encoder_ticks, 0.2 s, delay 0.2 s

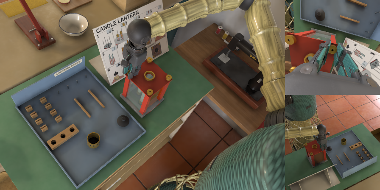R joints 106 48 74 117 -82 -82 -11, 654 -160 217, 0 0 -100, 98 -21 0, 21. Torso joints 724. Base. Camera 356 394 1056, 19 -50 -85, -79 -59 17
3259,2590,2893,3376,1116,1115,1921,21,724,0,0,2048

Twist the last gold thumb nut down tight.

3279,2585,2869,3373,1123,1133,2464,17,725,0,0,2048
